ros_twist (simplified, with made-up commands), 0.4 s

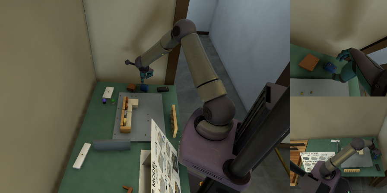R 550 -359 103, -1 1 -100, 12 -99 -1, 50, tips 15 14 125, 24 79 125, 6 79 126, -10 40 66, -22 39 60. Base. Camera 112 560 889, 31 -67 -68, -89 -45 4

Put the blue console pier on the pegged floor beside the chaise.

twist: {linear: {x: 0.000, y: -0.010, z: -0.029}, angular: {x: 0.01, y: 0.00, z: -0.15}}
gripper: {position: 0.050}
thumb: {thumb_x: 0.000, thumb_y: 0.000, thumb_z: 0.000}
index: {index_x: 0.000, index_y: 0.000, index_z: 0.000}
middle: {middle_x: 0.000, middle_y: 0.000, middle_z: 0.000}
ring: {ring_x: 0.000, ring_y: 0.000, ring_z: 0.000}
little: {little_x: 0.000, little_y: 0.000, little_z: 0.000}
cmd_vel: {linear: {x: 0.000, y: 0.000}, angular: {z: 0.000}}
